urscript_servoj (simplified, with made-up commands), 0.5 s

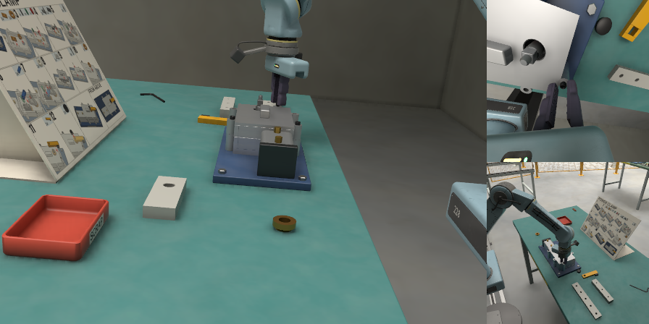R joints 18 35 -13 98 -5 56 101, 528 -234 91, -1 0 -100, 49 -87 0, 16. Torso joints 506. Base. Camera 571 902 317, 1 -95 -31, -100 -4 8
servoj([0.3056, 0.6042, -0.2285, 1.7172, -0.0933, 0.9855, 1.7642])
rq_move(200)
set_torso([0.506])
set_base([0.000, 0.000, 0.0000])

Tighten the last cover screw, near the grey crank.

servoj([0.5129, 0.5906, 0.0935, 1.7209, -0.3352, 0.9710, 0.8129])
set_base([0.000, 0.000, 0.0005])
